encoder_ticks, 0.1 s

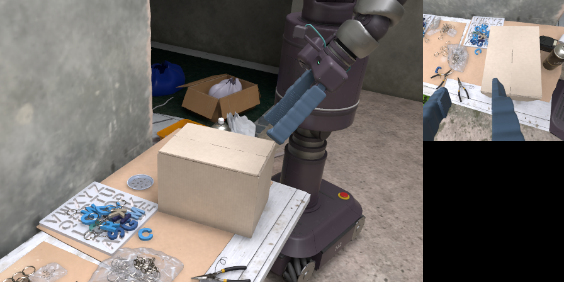R joints -51 17 8 22 121 -19 130, 558 219 308, 38 -45 -81, -77 -63 -1, 82. Torso joints 110. Camera 1238 695 689, -63 -61 -48, -72 69 5
1468,2238,2139,2298,3427,1829,3526,82,110

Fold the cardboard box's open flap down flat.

1534,2225,2166,2314,3390,1850,3509,82,110
